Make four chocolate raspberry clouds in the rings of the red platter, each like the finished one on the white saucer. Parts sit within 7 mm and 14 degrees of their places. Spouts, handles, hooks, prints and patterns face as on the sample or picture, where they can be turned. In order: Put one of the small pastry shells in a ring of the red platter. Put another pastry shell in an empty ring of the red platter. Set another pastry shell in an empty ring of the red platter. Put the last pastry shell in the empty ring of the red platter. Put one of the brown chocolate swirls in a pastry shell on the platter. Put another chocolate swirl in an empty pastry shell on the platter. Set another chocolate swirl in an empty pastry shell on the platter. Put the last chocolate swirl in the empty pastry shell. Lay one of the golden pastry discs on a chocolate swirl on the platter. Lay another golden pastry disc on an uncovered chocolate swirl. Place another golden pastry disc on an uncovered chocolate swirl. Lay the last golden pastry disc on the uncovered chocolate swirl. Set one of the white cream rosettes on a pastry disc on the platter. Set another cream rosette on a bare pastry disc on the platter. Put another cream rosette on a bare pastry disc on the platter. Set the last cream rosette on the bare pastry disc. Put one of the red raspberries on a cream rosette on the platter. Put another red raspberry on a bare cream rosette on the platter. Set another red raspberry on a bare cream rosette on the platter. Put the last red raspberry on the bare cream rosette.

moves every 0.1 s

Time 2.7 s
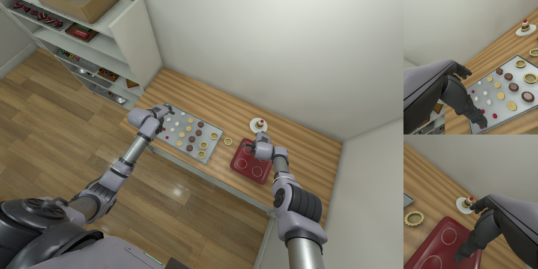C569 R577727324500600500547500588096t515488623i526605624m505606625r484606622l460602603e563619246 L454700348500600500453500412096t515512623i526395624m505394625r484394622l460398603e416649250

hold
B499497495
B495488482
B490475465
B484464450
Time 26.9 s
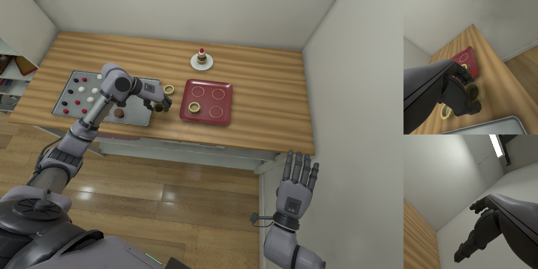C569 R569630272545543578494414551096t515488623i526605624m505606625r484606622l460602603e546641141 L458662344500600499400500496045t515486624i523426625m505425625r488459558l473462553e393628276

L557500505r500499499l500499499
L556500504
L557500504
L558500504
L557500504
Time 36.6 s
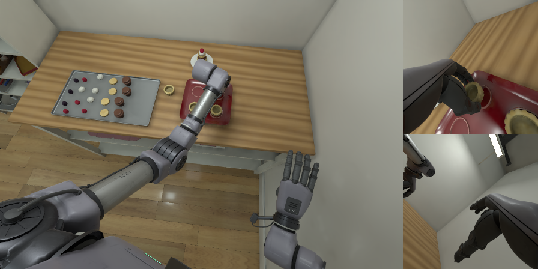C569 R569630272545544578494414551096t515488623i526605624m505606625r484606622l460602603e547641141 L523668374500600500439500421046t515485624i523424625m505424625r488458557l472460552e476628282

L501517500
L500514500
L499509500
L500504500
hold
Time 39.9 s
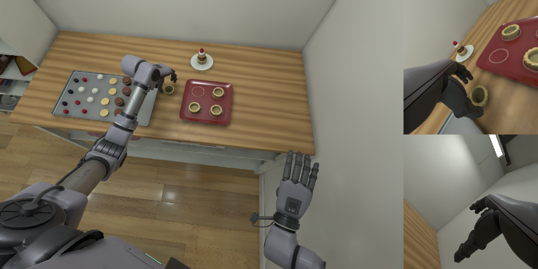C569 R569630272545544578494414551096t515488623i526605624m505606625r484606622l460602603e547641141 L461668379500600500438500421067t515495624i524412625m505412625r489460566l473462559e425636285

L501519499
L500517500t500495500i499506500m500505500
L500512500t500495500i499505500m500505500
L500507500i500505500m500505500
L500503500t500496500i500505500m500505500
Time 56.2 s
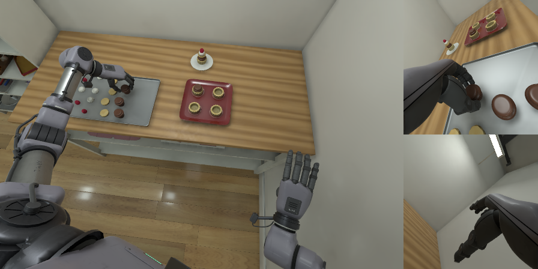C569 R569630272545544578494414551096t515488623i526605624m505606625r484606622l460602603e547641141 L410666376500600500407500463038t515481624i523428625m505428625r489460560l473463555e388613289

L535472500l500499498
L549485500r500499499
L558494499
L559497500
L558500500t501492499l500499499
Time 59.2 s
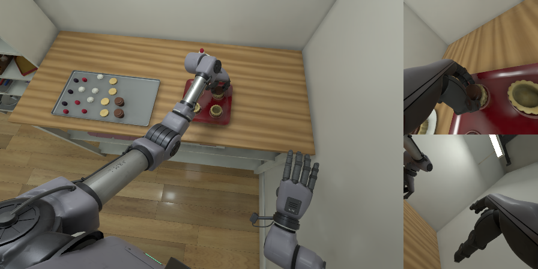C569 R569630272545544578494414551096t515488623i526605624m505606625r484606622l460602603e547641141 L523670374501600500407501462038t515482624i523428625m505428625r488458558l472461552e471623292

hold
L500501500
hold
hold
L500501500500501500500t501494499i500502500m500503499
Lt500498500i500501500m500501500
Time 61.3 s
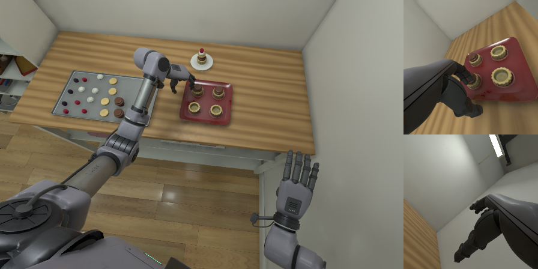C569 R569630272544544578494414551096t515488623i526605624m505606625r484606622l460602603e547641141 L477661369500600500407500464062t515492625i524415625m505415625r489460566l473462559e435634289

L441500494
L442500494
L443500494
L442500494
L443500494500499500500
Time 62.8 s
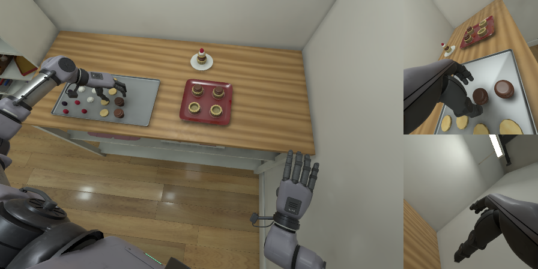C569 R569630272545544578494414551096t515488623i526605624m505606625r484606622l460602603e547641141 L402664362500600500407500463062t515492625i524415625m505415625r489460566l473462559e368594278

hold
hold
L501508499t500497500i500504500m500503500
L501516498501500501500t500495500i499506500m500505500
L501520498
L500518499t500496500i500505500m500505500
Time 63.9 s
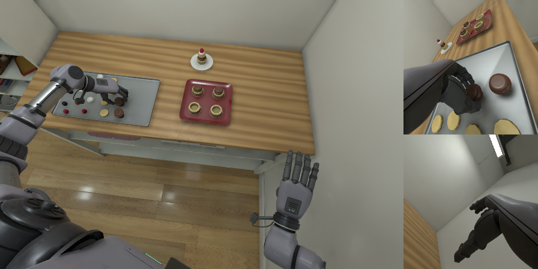C569 R569630272545544578494414551096t515488623i526605624m505606625r484606622l460602603e546641141 L402673361499600500407499463041t515483625i523426625m505426625r489460566l473462559e371603277

Lt500495500i500499500m500504500
Lt500499500i500500501m500499500
Lt500494499i500502500m500501500r500500499l500500499
Lt500492498i500504499m500503499r500500497l500500497
hold
L501499500t501492499i500505499m500505499r500500497
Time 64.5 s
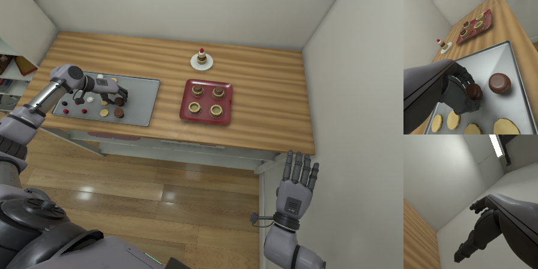C569 R569630272545544578494414551096t515488623i526605624m505606625r484606622l460602603e547641141 L402673361499600500407499463038t515480624i523427625m505427625r489460563l473462557e371603277

L500492500r500500497l500500498
L502482500l500500498
L510472500r500500497l500500498
L521469499
L537478496r500499498l500499498
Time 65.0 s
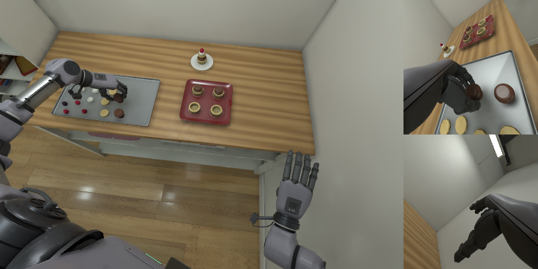C569 R569630272545544578494414551096t515488623i526605624m505606625r484606622l460602603e547641141 L407663361499600501407499463038t515481624i523428625m505428625r489460559l473462554e367594278

L550489494
L558497494
L559499495500500499500r500499499l500499499
L558500496
L557500495
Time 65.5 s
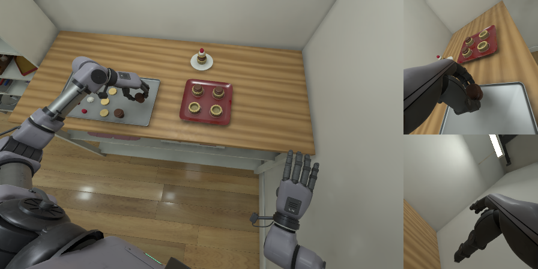C569 R569630272545543578494414551096t515488623i526605624m505606625r484606622l460602603e546641141 L434660358499600500407500463038t515481624i523428625m505428625r488458557l472461552e378613277

L557500495
L556500495
L556500495
L556500495
L556500495
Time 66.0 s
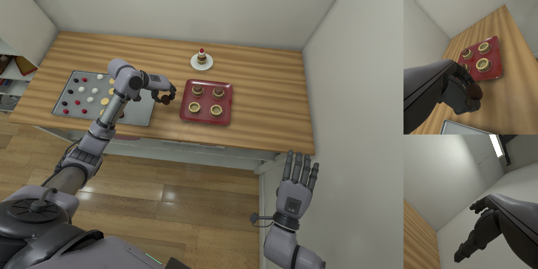C569 R569630272545543578494414551096t515488623i526605624m505606625r484606622l460602603e546641141 L464660355500600500407500463038t515481624i523428625m505428625r488458557l472461552e409636278

L556500494
L554500495
L549501495500500500500
L538504496
L523506498
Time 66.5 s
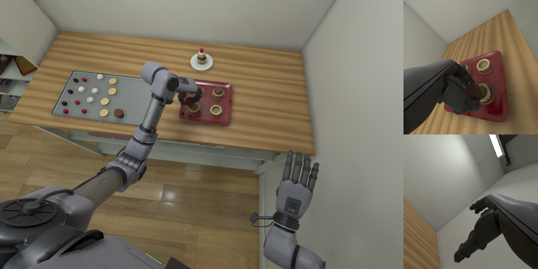C569 R569630272545543578494414551096t515488623i526605624m505606625r484606622l460602603e546641141 L490661352500600500407500463038t515481624i523428625m505428625r488458557l472461552e442643276

L510505499
hold
hold
hold
L500507501
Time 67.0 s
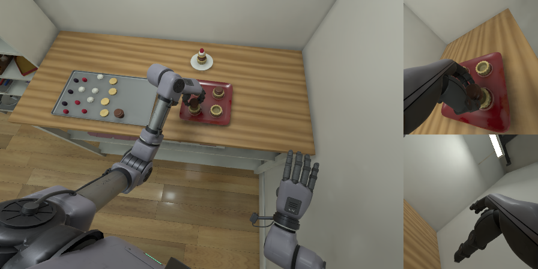C569 R569630272545544578494414551096t515488623i526605624m505606625r484606622l460602603e546641141 L493662352500600500407500463038t515481624i523428625m505428625r488458557l472461552e445643275

L501514502499500499500
L501518501
L500516500
L500512500
L500507500
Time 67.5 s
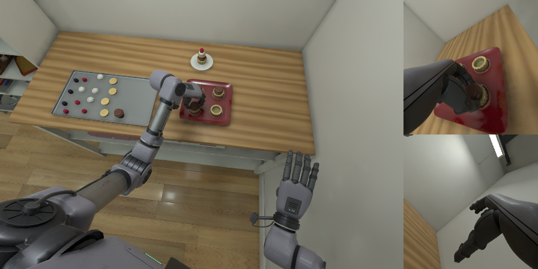C569 R569630272545544578494414551096t515488623i526605624m505606625r484606622l460602603e547641141 L493670352501600499407500463038t515481624i523428625m505428625r488458557l472461552e445644274

hold
hold
hold
Lt500496500i500502500m500502500
L500501500500501500500t500499500i500501500m500501500
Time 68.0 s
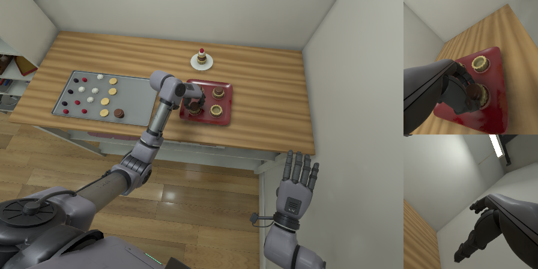C569 R569630272545544578494414551096t515488623i526605624m505606625r484606622l460602603e547641141 L493670352501600499407500463039t515482625i523428625m505428625r488458557l472461552e444644273

L500501500500502500500t500501500i500499500m500499500
hold
L500500499500501501500t500501500i500498500m500498500
L500498499500501501500i500498500m500498500
L500491500500501500500t500504500i501495500m500493501
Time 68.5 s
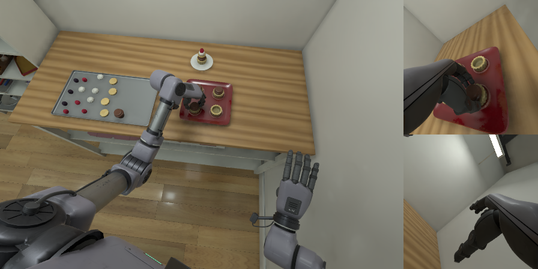C569 R569630272545544578494414551096t515488623i526605624m505606625r484606622l460602603e546641141 L493669352500600499406500465043t515484625i523425625m505426625r488458557l472461552e445644274

L498484500500501500500t500507500i501492500m500490500r500501504l500501503
L485481499500504500500t500508500i501491500m500490500r500501505l500501505
L470482498500507500500r500502506l500502505
L455488497500510500500r500501505l500501504
L447495496500511500500
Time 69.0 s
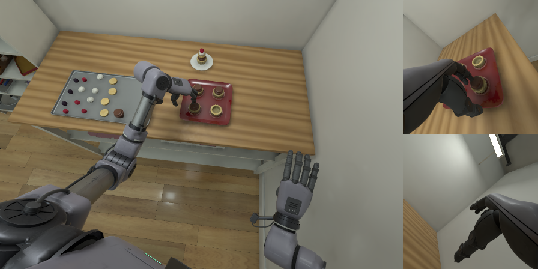C569 R569630272544544578494414551096t515488623i526605624m505606625r484606622l460602603e547641141 L480662351500600500403500476061t515492625i524416625m505415625r489460564l473463558e431642278

L445499495500512500500i500499500r500500502l500500502
L446500495499511500500
L447500495499511500500
L446500495500511500500
L446500495500511500500
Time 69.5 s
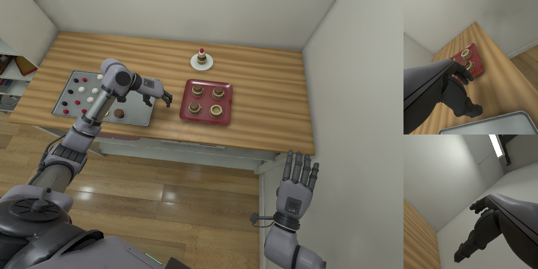C569 R569630272544544578494414551096t515488623i526605624m505606625r484606622l460602603e547641141 L451661349500600501400500497062t515492625i524415625m505415625r489460566l473463560e396628279

L445500495500511500500
L447500496499511500500
L446500496499512500500
L446500495500512500500
L446500495500511500500
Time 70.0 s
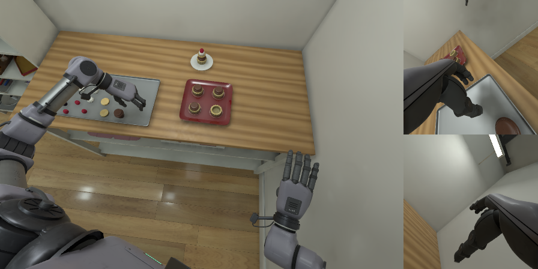C569 R569630272544544578494414551096t515488623i526605624m505606625r484606622l460602603e547641141 L423661347499600501402499517062t515492625i524415625m505415625r489460566l473463560e374606279

L449501495500510500500
L454502496500510500500
L467505497500508500500
L480509498499506500500
L492507499
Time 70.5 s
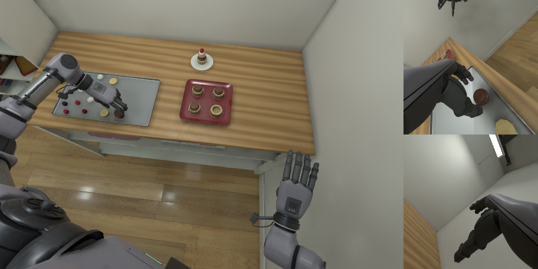C569 R569630272545544578494414551096t515488623i526605624m505606625r484606622l460602603e547641141 L405664345500600500405500531062t515492625i524415625m505415625r489460566l473463560e369597279

hold
hold
L500500500
L500502499i500502500m500502500
L500508499t500496500i500505500m500505500
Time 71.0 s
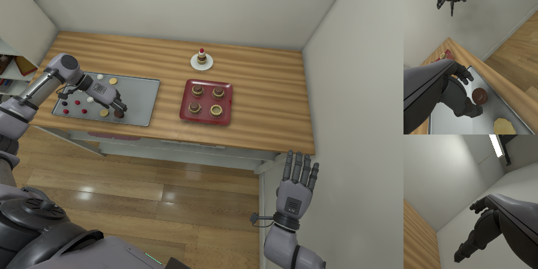C569 R569630272545544578494414551096t515488623i526605624m505606625r484606622l460602603e546641141 L404665345500600500405500531061t515492625i524416625m505416625r489460566l473463560e370598279

L500515499
L501518499i500505500m500505500
L501518500t500497500i500505500m500505500
L500513500t500496500i500505500m500505500
L500507500i500505500m500505500
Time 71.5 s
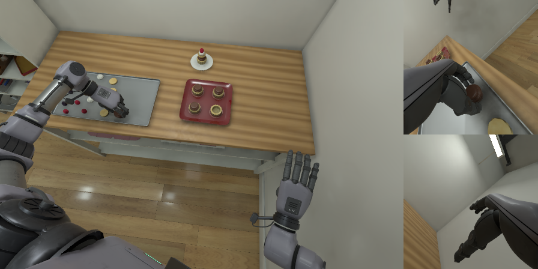C569 R569630272545544578494414551096t515488623i526605624m505606625r484606622l460602603e546641141 L405672345500600500405500531047t515486625i523424625m505424625r489460566l473463560e373605278

Lt500496500i500505500m500505500
Lt500495500i500505500m500505500
Lt500495500i500505500m500505500
Lt500500499i500505500m500502500
Lt500496499i500501499
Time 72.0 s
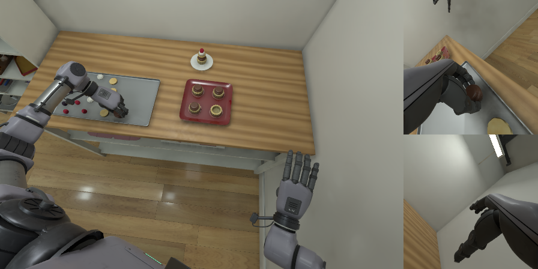C569 R569630272545544578494414551096t515488623i526605624m505606625r484606622l460602603e546641141 L405673345500600500405500531040t515484625i523430626m505429625r489460566l473463560e374606278

Lt501491499i500502499m500502499r500499498l500500498
Lt501490499r500500497
Li500504500m500503499l500500497
L500499500m500504499r500500497
L501492500r500500497l500500498
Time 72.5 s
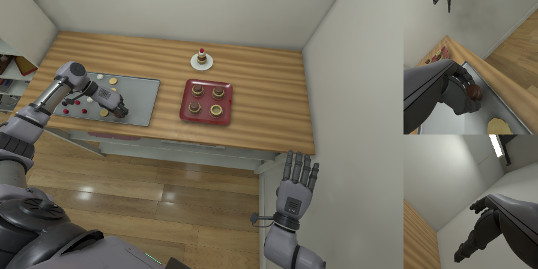C569 R569630272545544578494414551096t515488623i526605624m505606625r484606622l460602603e547641141 L405672345500600500405500531038t515482624i523429626m505429625r489460562l473463556e373606278

L503483501l500500498
L514474501500499500500r500500497l500500498
L526469502500498500500
L541473501500497500500r500499498l500499498
L550483502
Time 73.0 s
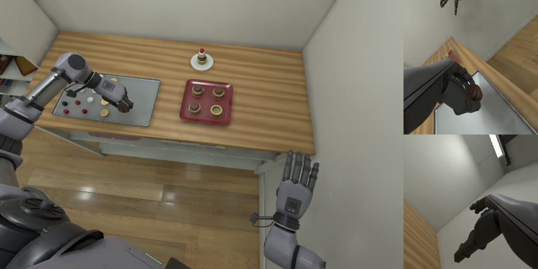C569 R569630272545543578494414551096t515488623i526605624m505606625r484606622l460602603e547641141 L417660345499600500404499528038t515482624i523429626m505429625r488459558l473462554e371599279

L556491502500498499500
L558496503500497499500r500499499l500499499
L557498503500497500500
L556499502500498500500
L557500502500498500500
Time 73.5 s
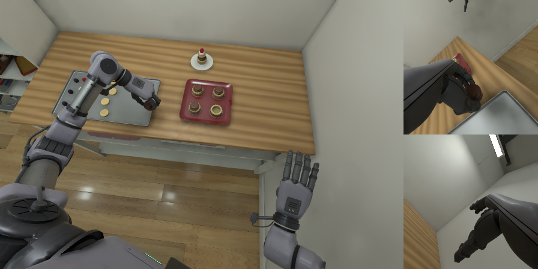C569 R569630272545543578494414551096t515488623i526605624m505606625r484606622l460602603e546641141 L447658346500600500403500524038t515482624i523429626m505429625r488458557l473461552e389621283

L556500502500498500500
L555500502500498500500
L556500503501497500500
L556500502
L557500502500498500500
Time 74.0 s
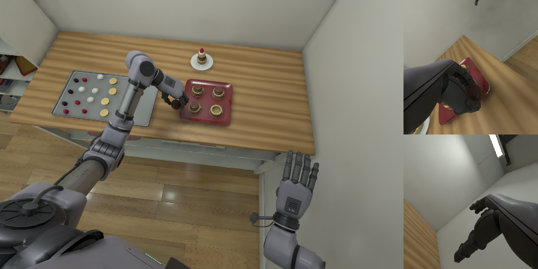C569 R569630272545543578494414551096t515488623i526605624m505606625r484606622l460602603e546641141 L476658347500600500402500520038t515482624i523429626m505429625r488458557l472461552e422636285

L556500502500498500500
L556500503500497500500
L555500502
L556500502501498500500
L553502502501498500500
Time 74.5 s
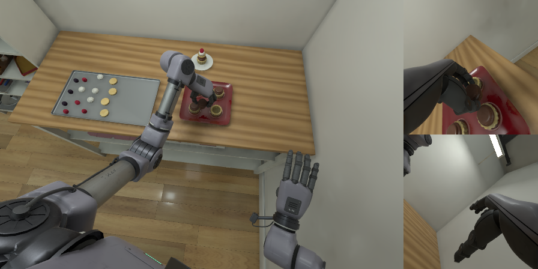C569 R569630272545543578494414551096t515488623i526605624m505606625r484606622l460602603e546641141 L506658348500600500401500516038t515482624i523429626m505429625r488458557l472461552e455635284

L549504502501498500500
L534509501501498500500
L520512501
L507509500500499499500
hold
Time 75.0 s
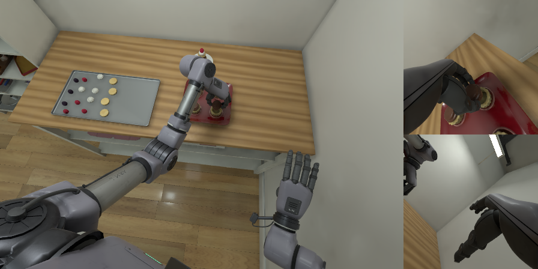C569 R569630272545544578494414551096t515488623i526605624m505606625r484606622l460602603e546641141 L519662349500600500401500514038t515482624i523429626m505429625r488458557l472461552e468632283

hold
L500500500
L500502500
L501507499
L501513499
L501517499
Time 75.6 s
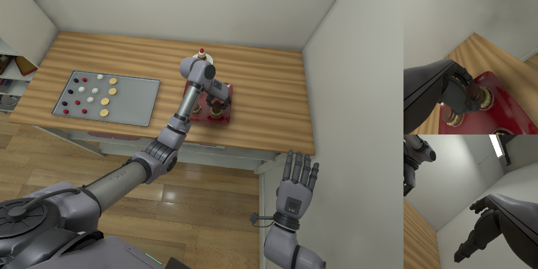C569 R569630272545544578494414551096t515488623i526605624m505606625r484606622l460602603e547641141 L519665349500600500401500514038t515482624i523429626m505429625r488458557l472461552e468633282

L500517499
L500512499
L500506500
hold
hold
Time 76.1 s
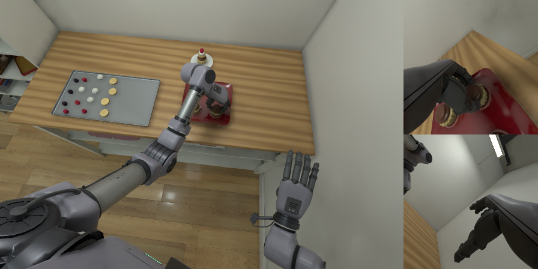C569 R569630272545543578494414551096t515488623i526605624m505606625r484606622l460602603e547641141 L519670348500600500401500514038t515482624i523429626m505429625r488458557l472461552e467633281

hold
L500501500500501501500t500497500i500502500m500502500
Lt500499500i500500501m500500501
L500501500500501500500t500501500i500499500m500499500
L499501500500501500500
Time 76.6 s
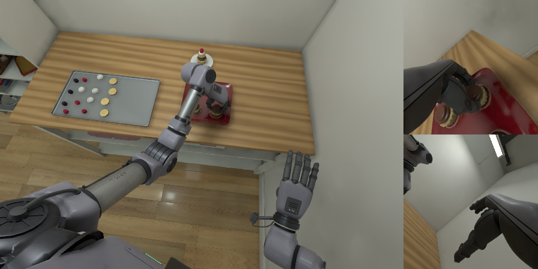C569 R569630272545543578494414551096t515488623i526605624m505606625r484606622l460602603e546641141 L519670348500600500401500515040t515483625i523428626m505429625r488458557l472461552e467633281

L499501500500502500500t500501500i500499499m500498500
L500498500i500498500
L500491500t500505500i501495500m500493501
L498484500t500507500i501490500m500489500r500501504l500501503
L485480500i501490500r500501505l500501505
